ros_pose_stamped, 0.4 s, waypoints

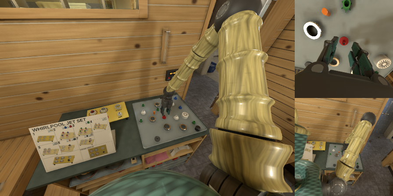R 622 -400 88, 0 1 -100, -10 -100 -1, 42. Base. Head -22 40. Camera 129 -32 753, 71 -28 -64, -37 -93 0
pose: {position: {x: 0.6224, y: -0.3999, z: 0.0882}, orientation: {x: -0.999, y: 0.049, z: -0.002, w: 0.005}}
gripper: {position: 0.0420}
base: {forward: 0.0000, left: 0.0000, turn_left: 0.000}
head: {pan: -0.379, tilt: 0.698}

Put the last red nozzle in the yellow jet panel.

pose: {position: {x: 0.6241, y: -0.3993, z: 0.0524}, orientation: {x: -0.999, y: 0.049, z: -0.002, w: 0.005}}
base: {forward: 0.0001, left: 0.0000, turn_left: 0.000}
head: {pan: -0.376, tilt: 0.698}
